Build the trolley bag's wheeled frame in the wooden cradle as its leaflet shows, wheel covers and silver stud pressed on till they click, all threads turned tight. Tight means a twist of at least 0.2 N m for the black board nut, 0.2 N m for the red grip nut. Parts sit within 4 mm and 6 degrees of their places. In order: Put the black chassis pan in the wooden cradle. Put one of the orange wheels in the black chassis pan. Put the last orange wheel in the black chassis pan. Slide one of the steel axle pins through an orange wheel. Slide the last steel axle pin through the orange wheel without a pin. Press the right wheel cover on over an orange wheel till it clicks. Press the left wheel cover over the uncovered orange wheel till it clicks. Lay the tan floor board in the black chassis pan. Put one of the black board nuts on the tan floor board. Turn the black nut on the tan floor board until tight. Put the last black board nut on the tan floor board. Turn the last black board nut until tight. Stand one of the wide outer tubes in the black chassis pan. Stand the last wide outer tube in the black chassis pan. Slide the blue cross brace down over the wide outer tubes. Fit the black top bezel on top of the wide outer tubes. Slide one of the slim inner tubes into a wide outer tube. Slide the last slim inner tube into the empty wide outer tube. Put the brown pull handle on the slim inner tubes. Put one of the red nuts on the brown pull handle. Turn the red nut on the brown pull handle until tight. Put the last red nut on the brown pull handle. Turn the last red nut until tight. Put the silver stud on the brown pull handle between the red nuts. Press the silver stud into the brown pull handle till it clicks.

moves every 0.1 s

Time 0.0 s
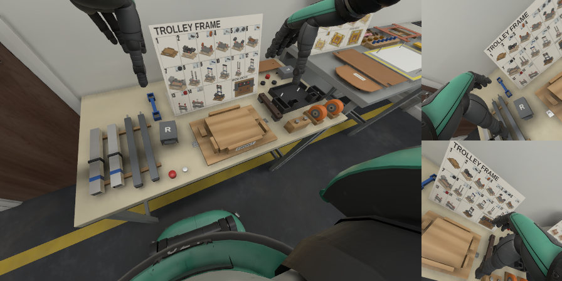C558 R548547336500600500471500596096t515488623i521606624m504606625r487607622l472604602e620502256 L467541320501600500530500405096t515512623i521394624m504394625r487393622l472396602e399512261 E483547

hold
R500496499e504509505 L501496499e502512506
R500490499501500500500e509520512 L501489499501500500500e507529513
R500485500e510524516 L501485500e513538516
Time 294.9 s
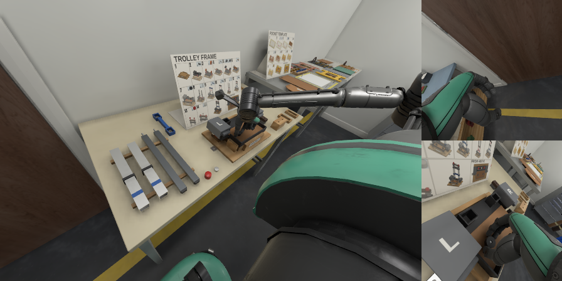C544 R546595364501600500545499589023t516529624i524566625m506567625r490542556l478542551e602515302 L359568200500600500593500462031t515476625i524430625m506430625r490460566l479461560e426557127 E458534

R501500497499440500500m500502500
R501501498498439501500t498498500
R502500499499449501500e492466479
R501500500500466501500
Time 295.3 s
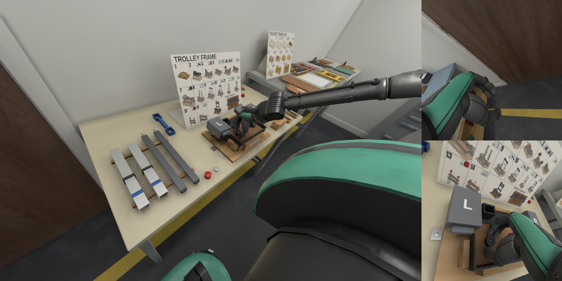C544 R547596364501600499472501596026t515527624i524567625m506568625r490542556l478542551e602499290 L359568200500600500593500462031t515476625i524430625m506430625r490460566l479461560e426557127 E458534

R500500500501479501500t500500499
R500500500500485501500t500501500
R501500499500486501500e481482504
R501500500500486500500i500499500
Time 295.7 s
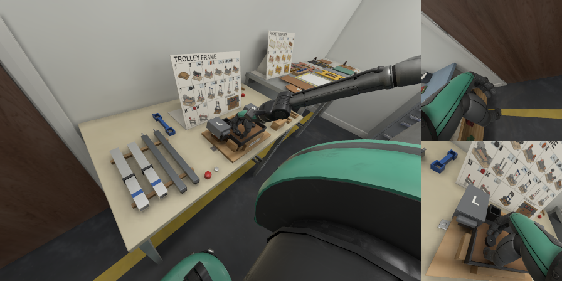C544 R547595363501600500452501588026t515527624i524568625m506568625r490542556l478542551e596491290 L359568200500600500593500462031t515476625i524430625m506430625r490460566l479461560e426557127 E458534

R501499502501487500500i500499500
R501499502501487500500
R500500500500485501500t500500501i500502501m500499501r500499510l501497508
R501500500499478500500t500502501m500496501
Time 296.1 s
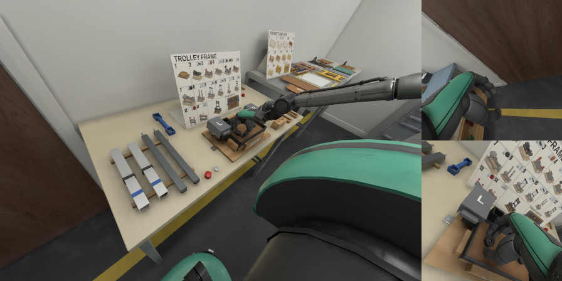C544 R547595364500600500436500577026t515528624i524568625m506568625r490540562l479540556e603499288 L359568200500600500593500462031t515476625i524430625m506430625r490460566l479461560e426557127 E458534

R500500500500471500500m500495500
R499501500500466500500t501511497i499493499m500494498r500500501l500500501
R499501499500477500500t502522492i498487496m500490495r500500497l500500498
R499500499500502499500t502522491i498487496m500490495l501500497
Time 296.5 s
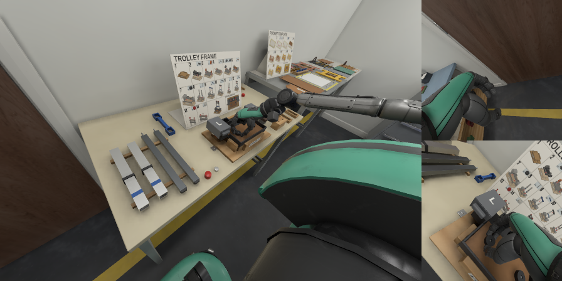C544 R547595363500600500413500550018t516532624i523565625m506565625r490540564l479539558e611516287 L359568199500600500593500462031t515476625i524430625m506430625r490460566l479461560e426557127 E458534

R500500500500524499500t500512496i499494498m500494497r500500497l501501497
R501499500501532500500t500506499i500497500m500496499r500500497e480453500
R501499500501527500500t501508498r500500497l500500498
R500499500500520500500m500495498r500500497l500500498
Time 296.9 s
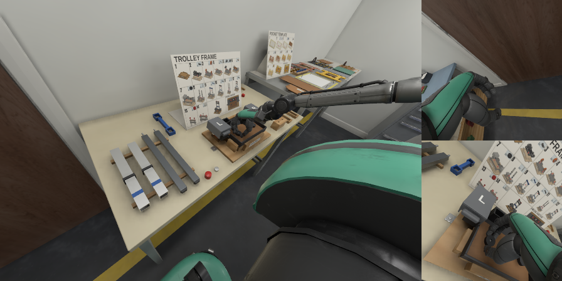C544 R547595364501600500438501579019t515532624i524565625m506566625r490540560l479540555e604501288 L359568200500600500593500462031t515476625i524430625m506430625r490460566l479461560e426557127 E458534

R499500500500516500500t501507498m500495498r500500497l500500498e468463510
R499500499500515500500t501505498i499498499m500496498l500501498
R499500499499514501500r500501498l500501498
R499500500499514501500t501505499m500496499
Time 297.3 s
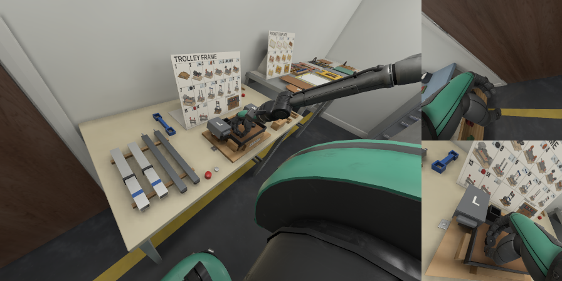C544 R547595363501600500455501589019t514532623i523565625m506566625r490541558l479541552e595490291 L359568200500600500593500462031t515476625i524430625m506430625r490460566l479461560e426557127 E458534

R500500500500515500500t502508498i499497499m500494498l500501499
R500500500500516500500t503514496i499495499m500492497r499501499
R500500500500528500500
R499500500500544499500t501509497i500497499m499494498r499501499
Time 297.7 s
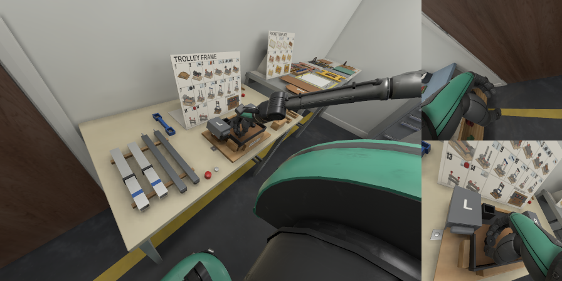C544 R547595364500600499485501599018t515532623i523565625m507566625r490542557l478542551e602498290 L359568200500600500593500462031t515476625i524430625m506430625r490460566l479461560e426557127 E458534

R499500501501556499500t501509497i500496499r500501499
R500500501501559499500
R500500501501560500500t501504499i499498500m500497499
R500500501500560500500t500501500i500501500m501500500r500499500
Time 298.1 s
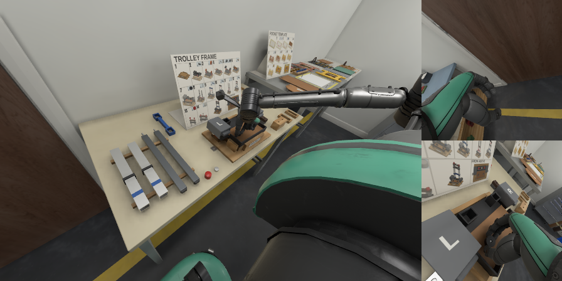C544 R546596363500600501562500579019t515531624i524564625m506565625r490542556l478542551e602514302 L359568200500600500593500462031t515476625i524430625m506430625r490460566l479461560e426557127 E458534

R500500500500544499500t501500500i500502500m501502500
R500500499499521499500t501500500i500503500m500502500
Rt501499500i500503500m500502500
R501500499t501498500i500503500m500502500
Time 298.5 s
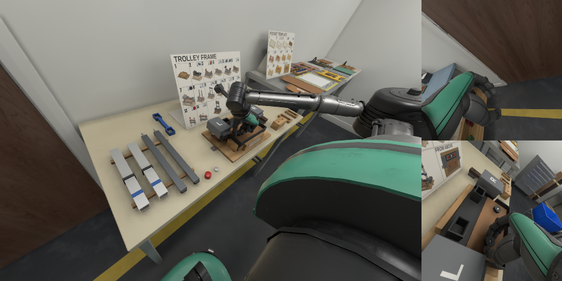C544 R546596363500600500582500558024t515529624i524567625m506568625r490541556l478542551e599528309 L359568200500600500593500462031t515476625i524430625m506430625r490460566l479461560e426557127 E458534

Ri500501500m500501500
R500501500500494500500t500497500r500500502l500499501
R500500500500473500500t500497500i500501500l501498503
R501500499499453500500t500496500m500501500r500499506l501498503
